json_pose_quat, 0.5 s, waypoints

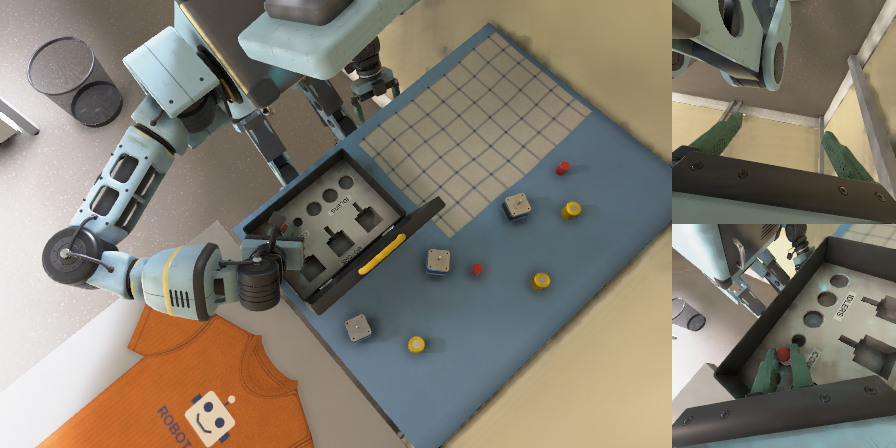R 332 -259 858, -49 49 -72, 71 71 1, 18. L 134 193 546, 53 -16 -83, 17 98 -8, 110. Base. Camera 691 -338 1829, -29 16 -94, 65 76 -7
{"right": {"position": [0.332, -0.259, 0.858], "rotation": [0.343, -0.354, -0.858, -0.145], "gripper": 0.018}, "left": {"position": [0.134, 0.193, 0.546], "rotation": [0.282, 0.071, 0.955, -0.065], "gripper": 0.110}, "base": [0.000, 0.000, 0.000]}

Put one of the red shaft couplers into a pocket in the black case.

{"right": {"position": [0.332, -0.259, 0.852], "gripper": 0.032}}
